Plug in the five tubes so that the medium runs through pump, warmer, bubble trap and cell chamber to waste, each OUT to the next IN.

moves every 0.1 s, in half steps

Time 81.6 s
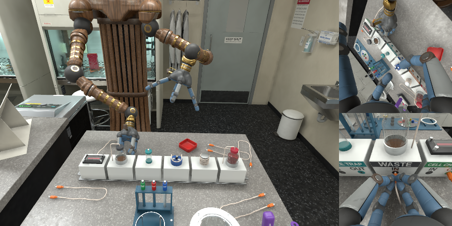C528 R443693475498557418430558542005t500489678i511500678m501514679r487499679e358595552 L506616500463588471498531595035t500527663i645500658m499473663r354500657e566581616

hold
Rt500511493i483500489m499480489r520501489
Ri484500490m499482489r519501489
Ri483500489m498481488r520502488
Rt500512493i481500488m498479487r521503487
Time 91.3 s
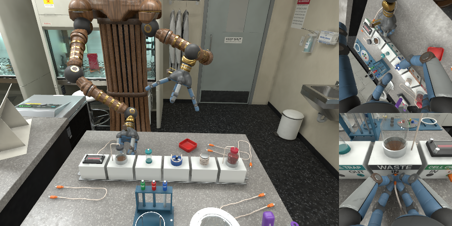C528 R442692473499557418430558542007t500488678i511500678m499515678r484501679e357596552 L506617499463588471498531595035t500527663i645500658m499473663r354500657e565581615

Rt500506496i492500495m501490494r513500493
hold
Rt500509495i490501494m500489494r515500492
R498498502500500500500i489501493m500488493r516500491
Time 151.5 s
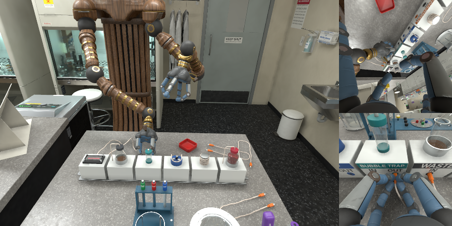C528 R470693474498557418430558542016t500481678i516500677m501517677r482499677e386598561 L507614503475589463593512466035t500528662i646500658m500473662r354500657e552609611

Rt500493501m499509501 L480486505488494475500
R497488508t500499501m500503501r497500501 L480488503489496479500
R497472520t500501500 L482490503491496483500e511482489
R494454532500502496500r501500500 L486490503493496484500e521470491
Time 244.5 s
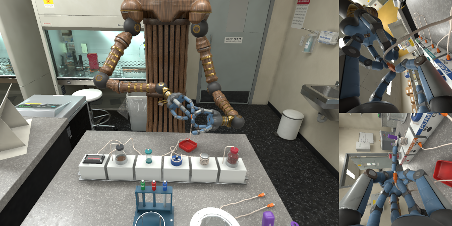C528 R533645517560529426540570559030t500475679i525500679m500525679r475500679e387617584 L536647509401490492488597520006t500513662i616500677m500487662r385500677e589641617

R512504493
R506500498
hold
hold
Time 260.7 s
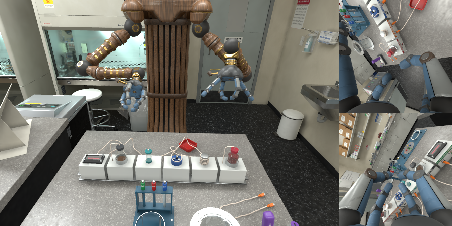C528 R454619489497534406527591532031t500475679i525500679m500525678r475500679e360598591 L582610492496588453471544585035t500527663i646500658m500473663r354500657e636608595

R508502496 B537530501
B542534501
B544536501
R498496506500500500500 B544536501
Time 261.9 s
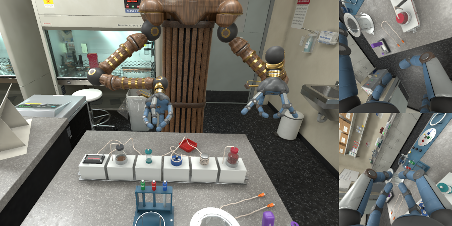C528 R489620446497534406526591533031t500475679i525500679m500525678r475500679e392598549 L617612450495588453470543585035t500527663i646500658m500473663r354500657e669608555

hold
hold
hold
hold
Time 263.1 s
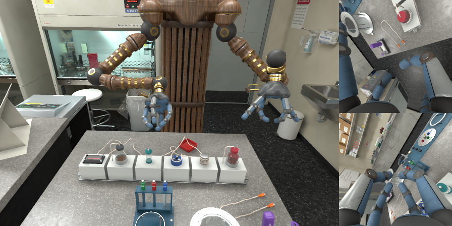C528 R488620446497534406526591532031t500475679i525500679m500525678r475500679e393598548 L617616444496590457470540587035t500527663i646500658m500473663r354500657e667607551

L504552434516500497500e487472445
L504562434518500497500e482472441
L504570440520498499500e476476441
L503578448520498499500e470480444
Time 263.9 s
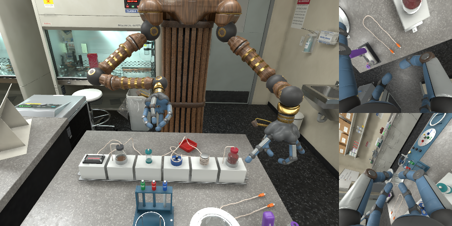C528 R488620446497534406526591532031t500475679i525500679m500525678r475500679e393598548 L619650422498599488471511595035t500527663i646500658m500473663r354500657e655599528

L500594494516500497500e464498468
L500594498514498499500e460506472
L498596502510498499500e463514482
L498594504506500498500
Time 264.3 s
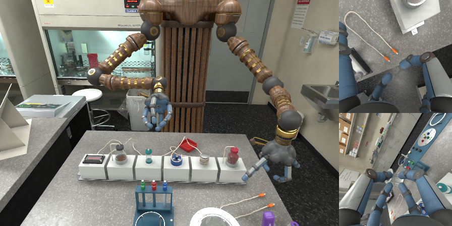C528 R488620446497534406526591532031t500475679i525500679m500525678r475500679e393598548 L619672421499600499470500595035t500527663i646500658m500473663r354500657e648600523

L498590504
L500584502
L500572502
L498560502
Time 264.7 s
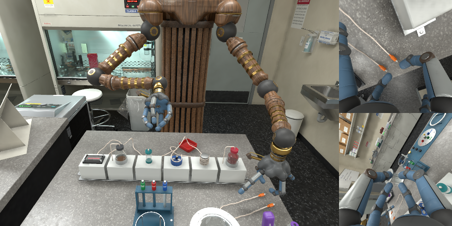C528 R488620446497534406526591532031t500475679i525500679m500525678r475500679e392598548 L619691422500600501470499595035t500527663i646500658m500473663r354500657e641605522

L500544502e484504493
L498530502e488498493
L500514502498500500500
hold
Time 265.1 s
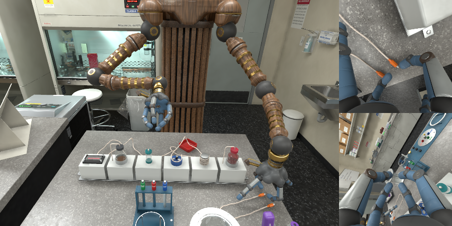C528 R488620446497534406526591532031t500475679i525500679m500525678r475500679e392598548 L619699421500600500470500595035t500527663i646500658m500473663r354500657e639606522

hold
hold
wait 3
L502498502
hold
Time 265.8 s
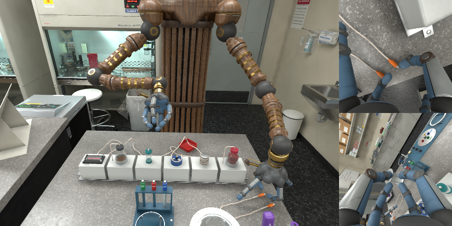C528 R488620446497534406526591532031t500475679i525500679m500525678r475500679e392598548 L619699421500600500470500595035t500527663i646500658m500473663r354500657e639606522

hold
hold
L498506504t500495500m500505500
L498514506
L498518506500498500500t500495500m500505500
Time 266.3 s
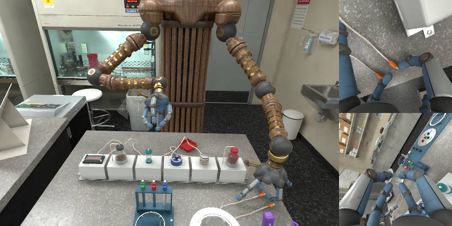C528 R488620446497534406526591532031t500475679i525500679m500525678r475500679e392598548 L619701422500600500470500595028t500524663i646500658m500476663r354500657e639606522

L498514504t500495500m500505500
L498510502t500495500m500505500
L500506502t500495500m500505500
Lt500495500m500506500
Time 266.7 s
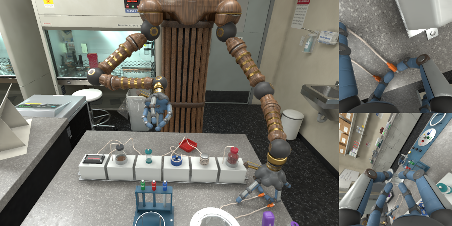C528 R488620446497534406526591532031t500475679i525500679m500525678r475500679e392598548 L619704422500600500469500595017t500518663i646500658m500481663r354500657e637607522

Lt500495500m500506500
Lt500495500m500506500
Lt500499499m500501499
Lt500497497i498500502m500506495r502500501
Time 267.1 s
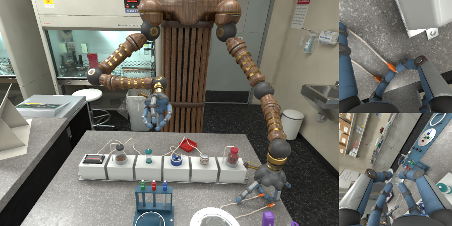C528 R488620446497534406526591532031t500475679i525500679m500525678r475500679e392598548 L619704422500600500469500595009t500514664i646500658m500486664r354500657e637607522

Lt500493494i492500506m500511491r505500505
Lt500491493m500514489r509500507
L500494502i492500506r509500507
L500476502i492500506m500513490r508500506
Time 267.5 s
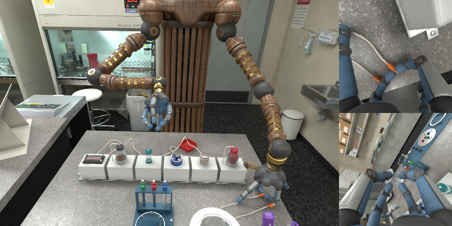C528 R488620446497534406526591532031t500475679i525500679m500525678r475500679e392598548 L619703422500600500469500595006t500513662i639500663m500487662r363500665e638607522

L500454504t500491494i492500506r508500506
L500430504i492500505r508500505
L500412502i492500505r507500504e526478496
L500400502i492500505e528470492
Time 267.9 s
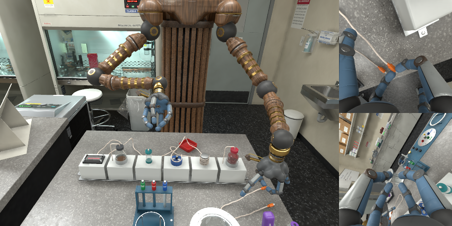C528 R488620446497534406526591532031t500475679i525500679m500525678r475500679e392598548 L619689422500600499469501595006t500512663i629500670m500487662r373500672e643605524

L500394502500500502500i492500505r506500503e526470492
L502392502496504504500i491500505r506500503e530472498
L500394504492506504500i492500504r506500503e532478504
L502392502486510507500i494500503r505500502e535482512
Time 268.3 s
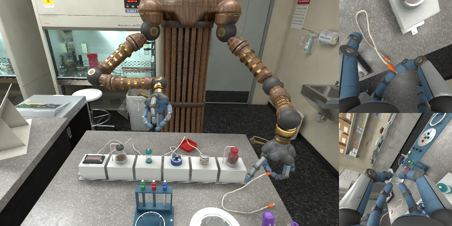C528 R488620446497534406526591532031t500475679i525500679m500525678r475500679e392598548 L619666422498600495471504596006t500512663i619500675m500487662r379500675e651600526

L500392502483512509500i496500502r504500502e535484516
L500394502481514509500r504500502e533486518
L500394502479514509500e531488520
L500394500475516510500e531490522
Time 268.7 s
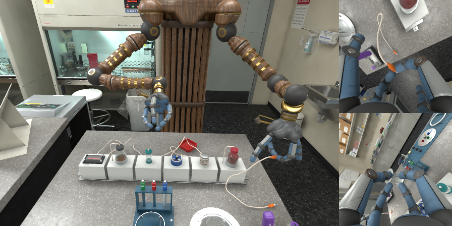C528 R488620446497534406526591532031t500475679i525500679m500525678r475500679e392598548 L619645421492598483480515597006t500512663i616500677m500487662r383500677e660598531

L502394500473516510500e529492522
L502396500473516510500e525494522
L500394500471518510500e523494523
L500396498468518508500e523494523
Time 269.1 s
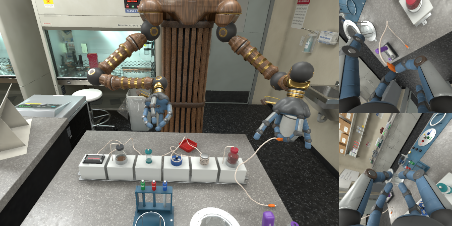C528 R488619446497534406526591532031t500475679i525500679m500525678r475500679e392598548 L619619420481590462491537592006t500512663i616500677m500487662r384500677e666597537

L500398498466516506500e521496523
L500400498466516506500e515500521
L500402498466516506500e513500517
L500402496466514506500e511500515
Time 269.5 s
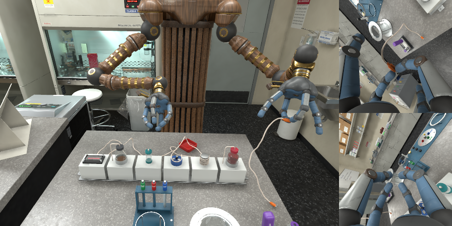C528 R489619446497534406526591532031t500475679i525500679m500525678r475500679e392598548 L619599419473579445499557582006t500512663i616500677m500487662r384500677e671596542

L502400494464514504500e509500511
L500400494464514502500e507498510
L500398494464512502500e506498506
L500396494464510502500e504496502
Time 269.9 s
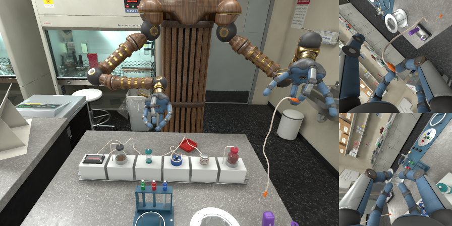C528 R489620446497534406526591532031t500475679i525500679m500525678r475500679e393598548 L620574416464560428506578562006t500512663i616500677m500487662r384500677e673595545

L500398494466510502500e504492498
L500396494468508500500e504488494
L498396494470506500500e503484488
L498398494472506500500e503480484
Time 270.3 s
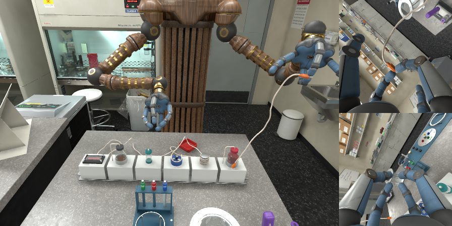C528 R489620446497534406526591532031t500475679i525500679m500525678r475500679e393598548 L620550414460542418510591541006t500512663i616500677m500487662r384500677e674592544

L498404494474504500500e503478484
L498416494478504501500e503476482
L498428496484502501500
L500444498488500501500
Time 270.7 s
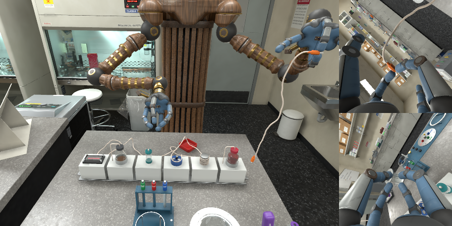C528 R489620446497534406526591532031t500475679i525500679m500525678r475500679e393598548 L619533412457530415511595528006t500512663i616500677m501487662r384500677e676586540

L498460500492500500500
L498478500
L498492502
hold
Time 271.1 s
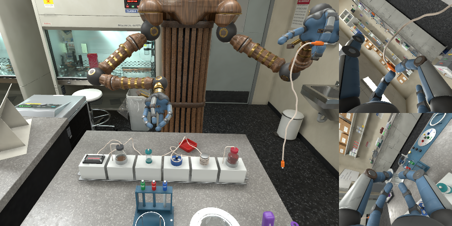C528 R489620446497534406526591532031t500475679i525500679m500525678r475500679e392598548 L620526412457526413511597523006t500512663i616500677m501487662r384500677e676584539

hold
hold
hold
hold
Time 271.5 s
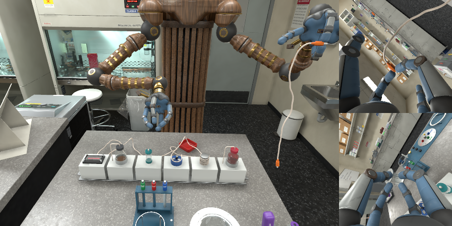C528 R489620446497534406526591532031t500475679i525500679m500525678r475500679e392598548 L620526412457526413511597523006t500512663i616500677m501487662r384500677e676584539

L496498504
hold
hold
hold
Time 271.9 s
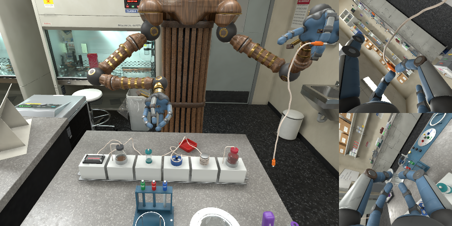C528 R489620446497534406526591532031t500475679i525500679m500525678r475500679e392598548 L619526412457526413511597523006t500512663i616500677m501487662r384500677e676584539

B497500500
B488498500
B474495499
B460492499
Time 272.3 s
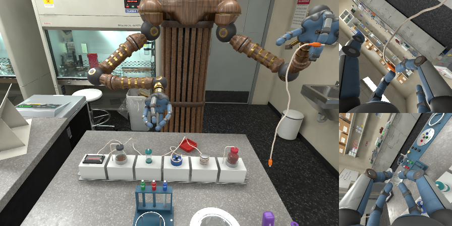C528 R488620448497535406526591533031t500475679i525500679m500525678r475500679e391598554 L619527414457526413511597524006t500512663i616500677m501487662r384500677e675584544

L493488518 B450490499
B444489499
B443489498
B446490498
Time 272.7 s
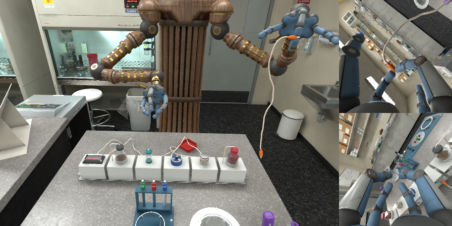C528 R482619477497534406526591532031t500475679i525500679m500525678r475500679e387598579 L613525442457525413511597523006t500512663i616500677m501487662r384500677e671584568

B453492499
B463494499
B476495499
B490498499
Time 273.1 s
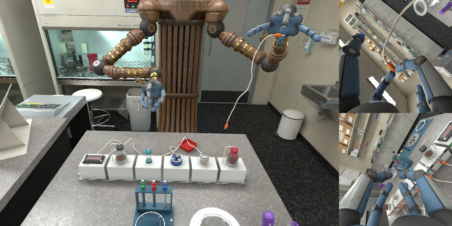C528 R479619494497534406527591532031t500475679i525500679m500525678r475500679e384598596 L610526458457525414511597523006t500512663i616500677m501487662r384500677e667584584

Lt500492493m498513491
hold
hold
hold
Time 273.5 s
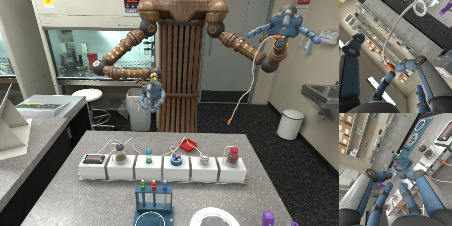C528 R479620492496535406526591533031t500475679i525500679m500525678r475500679e384598596 L610527456456526414511597524006t500512662i616500677m500487662r384500677e667584584

hold
hold
hold
hold
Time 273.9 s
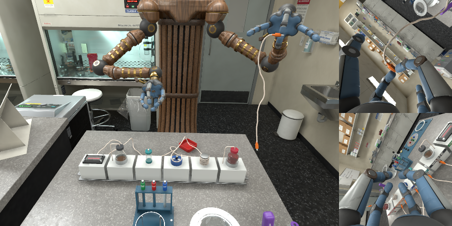C528 R479619494496534406527591532031t500475679i525500679m500525678r475500679e384598596 L610526458457526414511597523006t500512662i616500677m500487662r384500677e667584584

hold
R500500498 L497500520500502500500
R502498498 L497500544500504502500
L494502570498506504500
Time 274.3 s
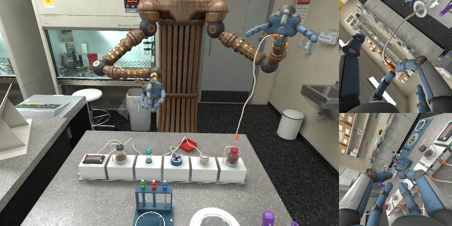C528 R479620492497534406527591532031t500475679i525500679m500525678r475500679e384598596 L609527462455525414511597523006t500512662i616500677m500487662r384500677e668586586

L489506587498510506500
L486514593498514506500e503544550
L486524591500516506500
L485542583500518506500
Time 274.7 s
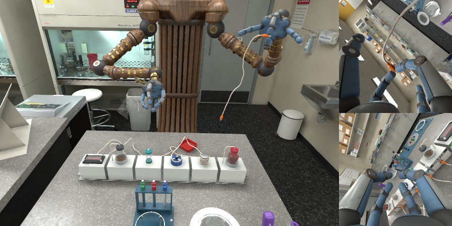C528 R480619493497534406527591532031t500475679i525500679m500525678r475500679e385598596 L607530481447522418508597521006t500513662i616500677m500487662r384500677e668597598

L485558573499518508500
L486574557499520510500
R498500502 L487584541499522508500e449578551
L486590527500522508500e445570544
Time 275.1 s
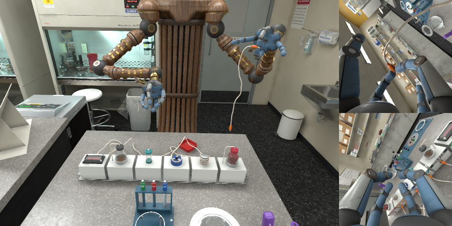C528 R480620493497534406527591532031t500475679i525500679m500525678r475500679e385598596 L603546494435517426505598519006t500513662i616500677m500487662r384500677e658615610

L487594519501522510500e440566536
L487596515501522510500e440558530
R500500502 L485594513500522508500e443550524
R515504509500498498500 L479594511500522508500e445542517
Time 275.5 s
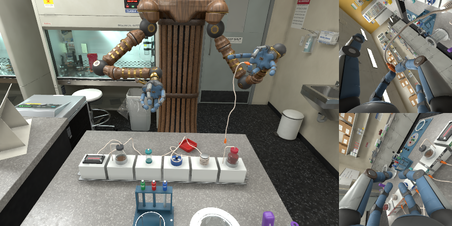C528 R480620493497534406527591532031t500475679i525500679m500525678r475500679e385599596 L600567497423511438500598518006t500513662i616500677m500487662r384500677e644629618

R533508516500494496500 L477594511500522508500e449536515
R554514523500490492500 L473590512499522508500e453528511
R568520526499488490500 L469590512500524508500e458522507
R578524531501484488500 L465588512500522508500e462518502
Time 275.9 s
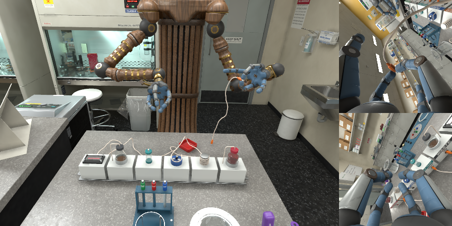C528 R491623497504534406529589534031t500475679i525500679m500525678r475500679e389603595 L594588500413505452496598517006t500513662i616500677m500487662r384500677e632636621

R584526533501482484500 L461586510500522508500t500492494m500513491e466516502
R584526533501480482500 L459586511500522508500e472512498
R584526535501476480500 L459586511500520508500e476510496
R584524535503474480500 L457586511500520506500
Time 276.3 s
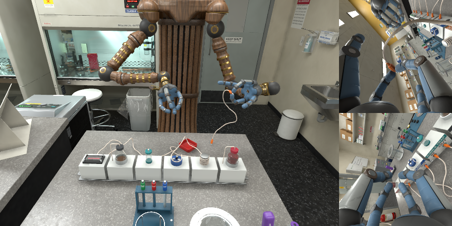C528 R511629504523534409535585540031t500475679i525500679m500525678r475500679e394609595 L585607502406498467492598518006t500513662i616500677m500487662r384500677e624640622

R584524533505474480500 L455584511500520506500
R584526533505474480500 L457584511500518504500
R584528533503476480500 L457586511500516504500
R584526533503478482500e528524502 L457584511500514504500e493498486
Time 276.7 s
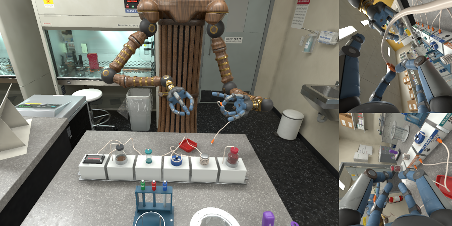C528 R528635510542532415539579548031t500475679i525500679m500525678r475500679e399613595 L576624505403493479489598518006t500513662i616500677m500487662r384500677e619642620

R584524533505478484500e532524498 L459580513500514504500e499496484
R578522531505480486500e532524496 L465572510500512502500e499498482
R568520528503484490500 L468562508500508502500e497498484
R556518523501490492500 L474544508500506500500
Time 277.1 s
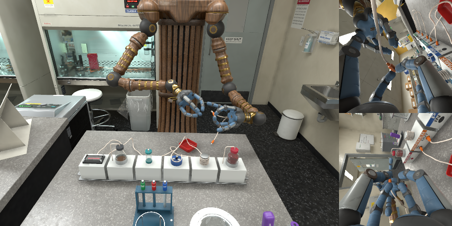C528 R547640517557529423540572556031t500475679i525500679m500525678r475500679e406619595 L567641507401489488487597519006t500513662i616500677m500487662r384500677e618641617

R545514515502492494500 L482530507
R538512502 L490516505
R533508488
R531508484
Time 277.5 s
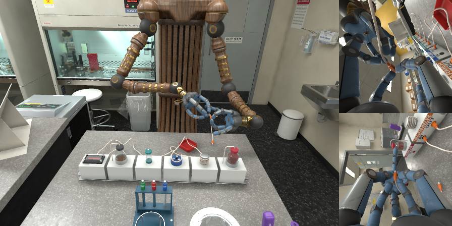C528 R558644518561528426539570559031t500475679i525500679m500525678r475500679e413622593 L564647508401489490488597520006t500513662i616500677m500487662r384500677e617641617

R527508486
R519506489
R512502493
R504500498
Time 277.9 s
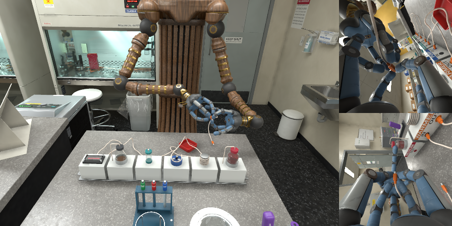C528 R563645515561528426539570559031t500475679i525500679m500525678r475500679e418624591 L564647508401490490488597520006t500513662i616500677m500487662r384500677e617641617

hold
R498498502
hold
Rt500501500r501500500
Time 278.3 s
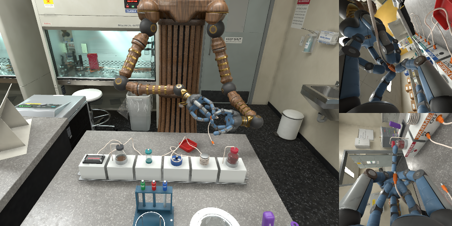C528 R563645515561528426539570559031t500475679i525500679m500525678r475500679e419624591 L564647508401490490488597520006t500513662i616500677m500487662r384500677e617641617

R500500502500502494500t500505500i495500500m500496500r506500500
R502500502499504488500t500505500
R502500504497504486500t500505500i495500500m500496500r506500499
R500500504497504488500t500505500i495500500m500495500r506500499
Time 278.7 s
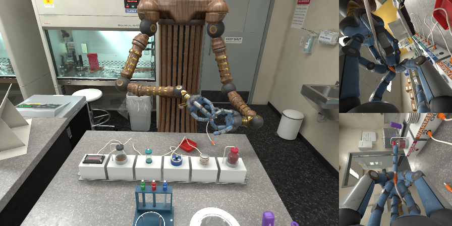C528 R564645515561524425544568558024t500479679i521500679m500522679r480500679e420628597 L564647508401490490488597520006t500513662i616500677m500487662r384500677e617641617

R498500502500502492500t500505500i495500500r506500500
Rt500505500i495500500m500495500
Rt500505500i494500500m500495500r505500500
Ri494500500m500495500r506500500
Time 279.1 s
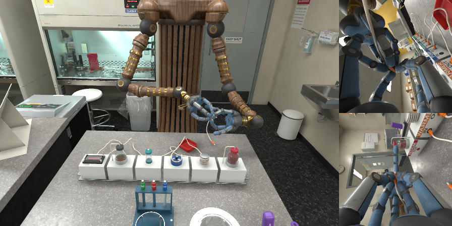C528 R564646515562521424548566557012t500485680i516500680m500517679r485500680e421630600 L564647508401490490488597520006t500513662i616500677m500487662r384500677e617641617

Rt500500499i499500499m500495500r501500499
Rt500503499i496500498m500498499r504500498
R500498502t500508496i489500494m500492495r510500494
Rt500512495i484500492m500487492r516500492
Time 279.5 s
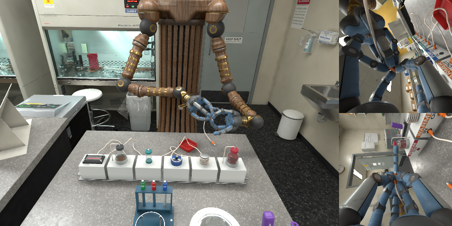C528 R564645515561521424548566557009t500486679i514500680m500515679r486500680e421630600 L564647508401490490488597520006t500513662i616500677m500487662r384500677e617641617

Rt500513493i481500490m500484491r518500490
hold
hold
Lm499514490
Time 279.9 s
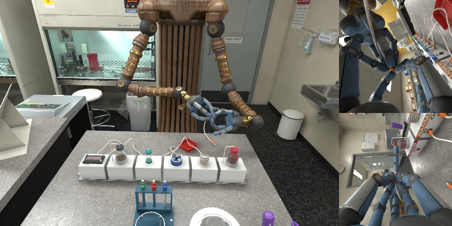C528 R564645515561521424548566557007t500488679i513501680m501514679r487501680e421630600 L565647508401490490488597520006t500513662i616500677m500487662r384500677e617641617

hold
hold
hold
hold
